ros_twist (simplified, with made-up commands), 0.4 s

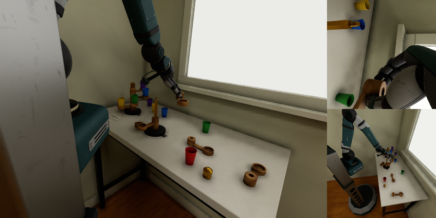R 433 -315 209, 3 -65 -76, 100 5 0, 27, tips 15 24 124, 21 66 125, 4 66 125. Base. Camera -238 -230 367, 94 -3 -33, -1 -100 6

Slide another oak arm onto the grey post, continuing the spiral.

twist: {linear: {x: 0.064, y: 0.203, z: 0.018}, angular: {x: 0.00, y: 0.00, z: 0.44}}
gripper: {position: 0.012}
thumb: {thumb_x: 0.000, thumb_y: 0.000, thumb_z: 0.000}
index: {index_x: 0.000, index_y: 0.000, index_z: 0.000}
middle: {middle_x: 0.000, middle_y: 0.000, middle_z: 0.000}
cmd_vel: {linear: {x: 0.000, y: 0.000}, angular: {z: 0.000}}
